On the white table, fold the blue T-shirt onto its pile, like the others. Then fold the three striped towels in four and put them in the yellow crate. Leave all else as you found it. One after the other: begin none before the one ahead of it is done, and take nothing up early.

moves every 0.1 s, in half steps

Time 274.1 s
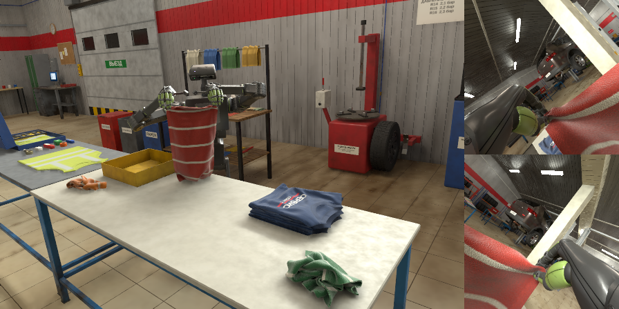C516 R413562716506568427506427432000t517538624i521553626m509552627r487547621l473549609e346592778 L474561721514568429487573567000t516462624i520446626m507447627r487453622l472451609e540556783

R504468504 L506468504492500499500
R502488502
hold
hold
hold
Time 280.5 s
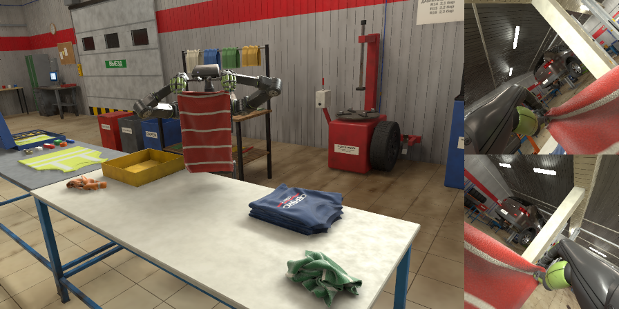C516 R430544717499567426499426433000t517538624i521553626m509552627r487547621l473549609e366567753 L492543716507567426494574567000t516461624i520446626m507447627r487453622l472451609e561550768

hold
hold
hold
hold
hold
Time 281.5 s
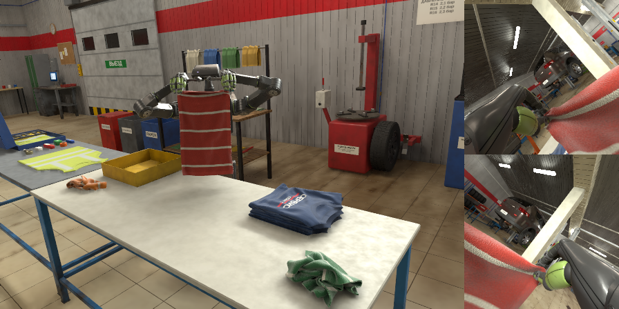C516 R430544718499567425499425433000t517538624i521553626m509552627r487547621l473549609e366567753 L492543717507567426494574567000t516461624i520446626m507447627r487453622l472451609e561550768

hold
hold
hold
hold
hold
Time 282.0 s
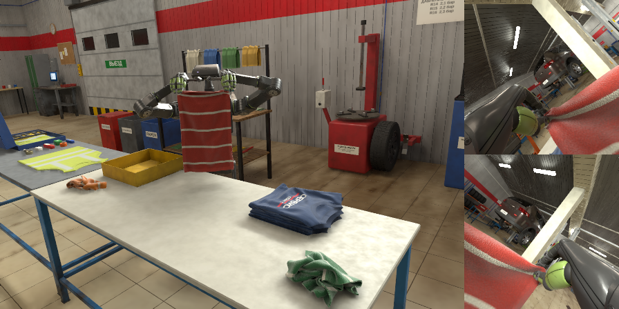C516 R430544718499567425499425433000t517538624i521553626m509552627r487547621l473549609e366567753 L492543717507567426494574567000t516461624i520446626m507447627r487453622l472451609e561550768

hold
hold
hold
hold
hold
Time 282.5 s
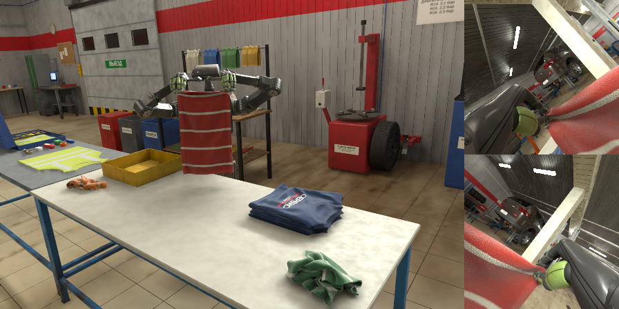C516 R430544718499567425499425433000t517538624i521553626m509552627r487547621l473549609e366567753 L492543717507567426494574567000t516461624i520446626m507447627r487453622l472451609e561550768

hold
hold
hold
hold
hold
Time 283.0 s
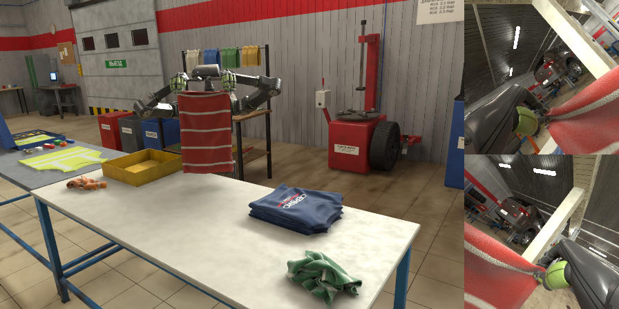C516 R430544718499567425499425433000t517538624i521553626m509552627r487547621l473549609e366567753 L492543717507567426494574567000t516461624i520446626m507447627r487453622l472451609e561550768

hold
hold
hold
hold
hold
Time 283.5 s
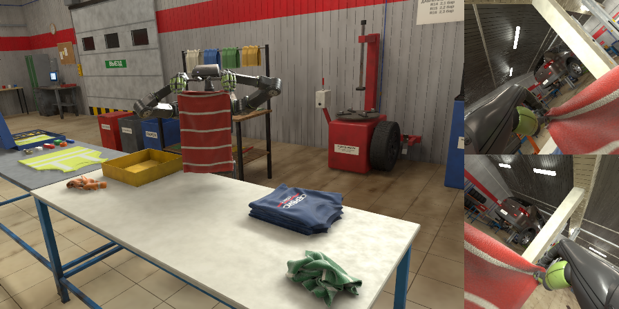C516 R430544718499567425499425433000t517538624i521553626m509552627r487547621l473549609e366567753 L492543717507567426494574567000t516461624i520446626m507447627r487453622l472451609e561550768

hold
hold
hold
hold
hold
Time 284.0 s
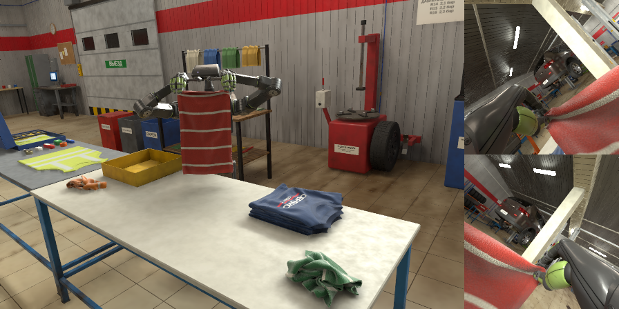C516 R430544718499567425499425433000t517538624i521553626m509552627r487547621l473549609e366567753 L492543717507567426494574567000t516461624i520446626m507447627r487453622l472451609e561550768

hold
hold
hold
hold
hold
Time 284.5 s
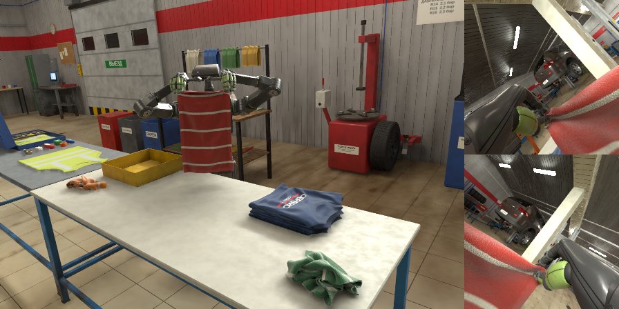C516 R430544718499567425499425433000t517538624i521553626m509552627r487547621l473549609e366567753 L492543717507567426494574567000t516461624i520446626m507447627r487453622l472451609e561550768

hold
hold
hold
hold
hold
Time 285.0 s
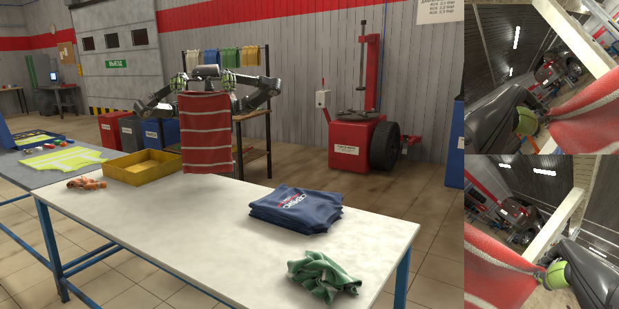C516 R430544718499567425499425433000t517538624i521553626m509552627r487547621l473549609e366567753 L492543717507567426494574567000t516461624i520446626m507447627r487453622l472451609e561550768

hold
hold
hold
hold
hold
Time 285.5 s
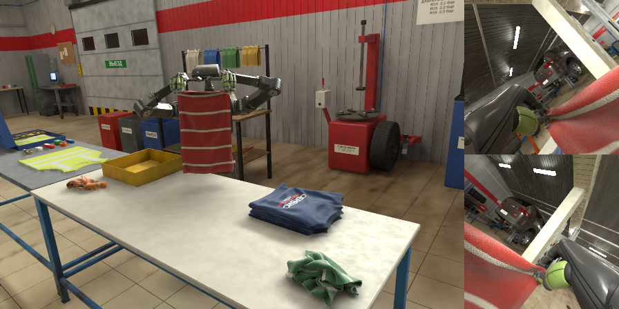C516 R430544718499567425499425433000t517538624i521553626m509552627r487547621l473549609e366567753 L492543717507567426494574567000t516461624i520446626m507447627r487453622l472451609e561550768

hold
hold
hold
hold
hold
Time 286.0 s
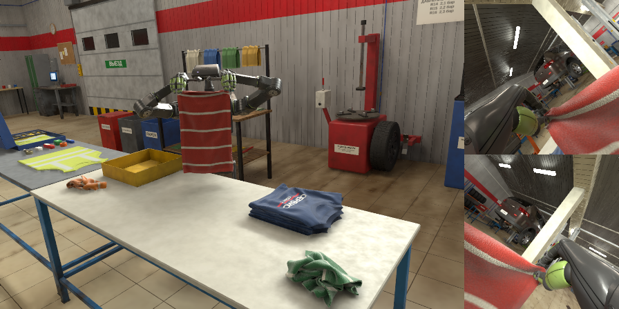C516 R430544718499567425499425433000t517538624i521553626m509552627r487547621l473549609e366567753 L492543717507567426494574567000t516461624i520446626m507447627r487453622l472451609e561550768

hold
hold
hold
hold
hold
R500518502e487502508 L500518502
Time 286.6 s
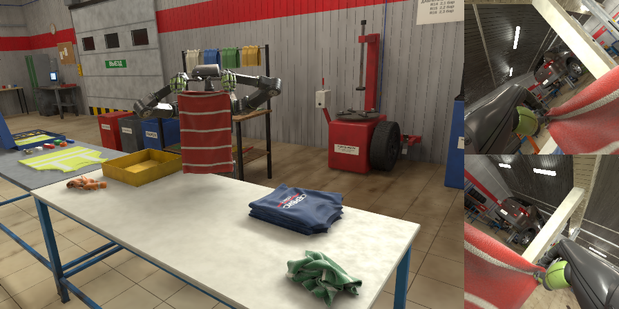C516 R430544718499567425499425433000t517538624i521553626m509552627r487547621l473549609e366567753 L492543717507567426494574567000t516461624i520446626m507447627r487453622l472451609e561550768

R498536500502500500500e476504514 L498536502502500500500
R498542500504500499500e474502516 L498542500504500501500
R498544500504500499500e476502516 L498542500
R498544502504500499500e478502516 L500542502502500500500
R498542500e480500517 L500540500504500499500
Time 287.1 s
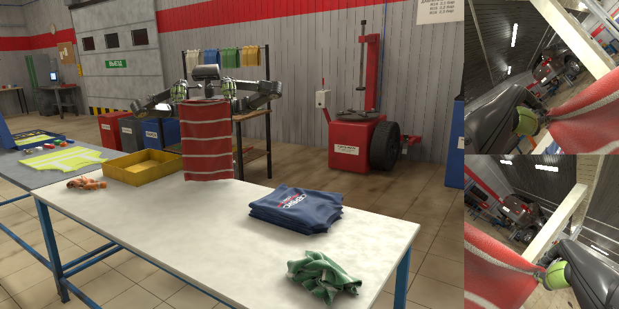C516 R430557717499569428499428431000t517538624i521553626m509552627r487547621l473549609e360568757 L492555716507569428494573568000t516462624i520446626m507447627r487453622l472451609e562554766

R500538490502500500500 L500538490
R501536478504500499500 L501538478504500501500
R502534471 L502536471
R502534471504500499500 L502536471502500500500
R502536471 L502534473502502500500
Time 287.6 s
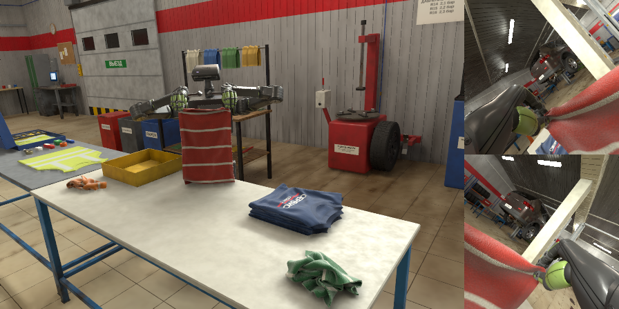C516 R430568710499571430499430429000t517538624i521553626m509552627r487547621l473549609e357573758 L492566709506571430494570571000t516462624i520446626m507447627r487453622l472451609e563561763

R500532472502500500500 L502532473
R501524465 L501524465502500502500e501512496
R501516457502500500500 L501516455e497510494
R501510453 L501510453502500500500
R501510451 L501512453
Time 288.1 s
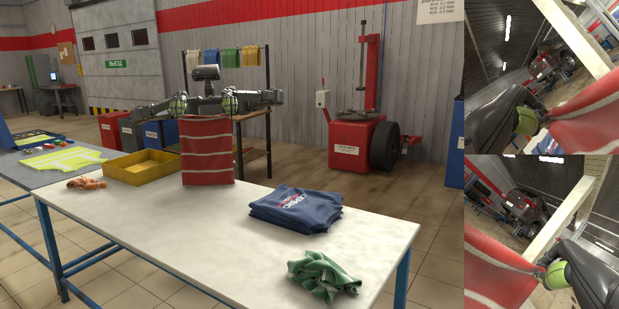C516 R430574699499573431498431427000t517538624i521553626m509552627r487547621l473549609e357579757 L492572698506573432494569572000t516462624i520446626m507447627r487453622l472451609e563565762

R503510451502500500500 L503510453502500500500
R503510453 L503510453
R503510455 L503512453
R501510455500500500500 L503512455500500500500e491508491
R501510453 L501512455e491506491
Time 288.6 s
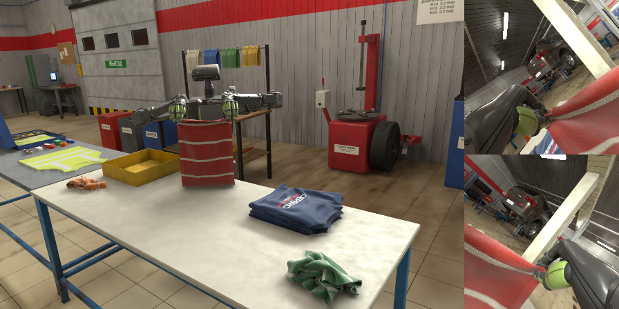C516 R431578685499574433498433426000t517538625i521553626m509552627r487547621l473549609e360582755 L493576684506574433494568573000t516462624i520446626m507447627r487453622l472451609e561569759

R501510453502498500500 L501510453502500502500
R501520455 L501520455
R501528457500500500500 L501528457
R501532457 L501534457500500500500
R501532457502500500500 L504534459
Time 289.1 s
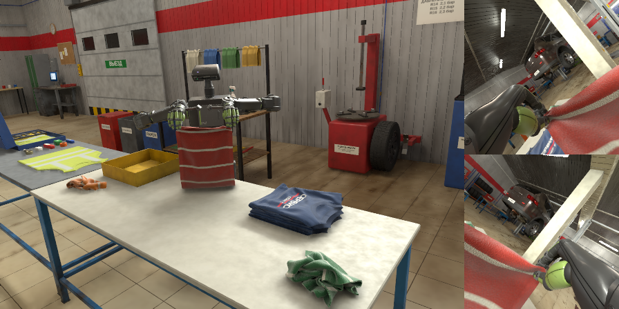C516 R431585672499575434499434425000t517538625i521553626m509552627r487547621l473549609e363586753 L493584671506575434493566575000t516462624i520446626m507447627r487453622l472451609e558573756

R501534457 L502534459502500500500e488516490
R502532459 L502532459e484512488
R502532459500500500500 L502532459e484516488
R501532457502500500500 L502532459500500502500
R501532457 L501534457502500502500
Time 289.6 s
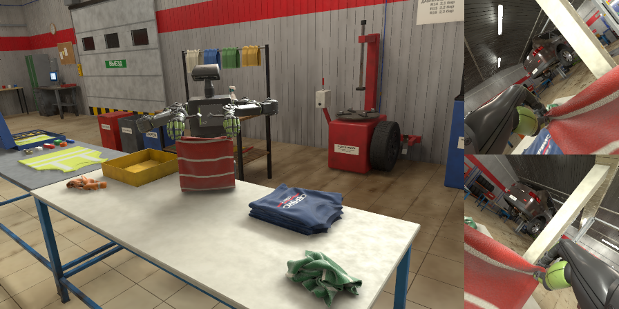C516 R432595659499576436499436424000t517538625i521553626m509552627r487547621l473549609e367591750 L494594658506576435493565576000t516462624i520446626m507447627r487453622l472451609e554578753

R501532457 L501534457
R500532460500500500500e519508491 L502532461
R500532464 L503530465500500500500
R501528465500500500500 L501530465
R503528467502500500500 L501530465502500500500
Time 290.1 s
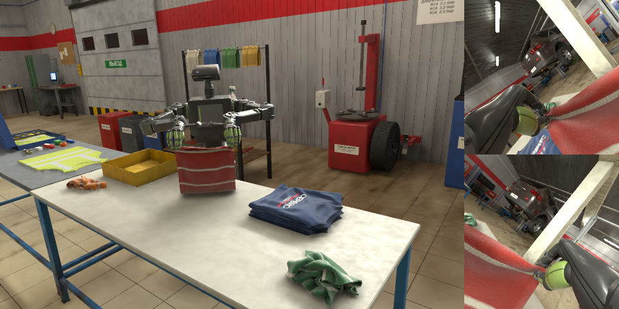C516 R432605648499577436499436423000t517538625i521553626m509552627r487547621l473549609e373594748 L494603647506577437493564577000t516462624i520446626m507447627r487453622l472451609e548583749

R501530465 L501532465e472514488
R501530465 L503530465e472512488
R501530465500500500500 L503530465e470512490
R501530465502500500500 L501530467500500500500e468518491
R500530464 L503528465502500500500
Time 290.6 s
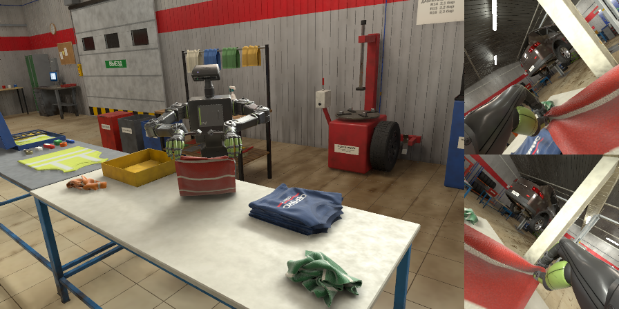C516 R432614638499578438499438422000t517538625i521553626m509552627r487547621l473549609e380597745 L494613637506578438493563578000t516462624i520446626m507447627r487453622l472451609e540587746

R501530465 L503530465
R501528465500500500500 L501530465
R501526467 L501528467500500502500
R502516484 L501516482
R500504498 L500502498500500500500
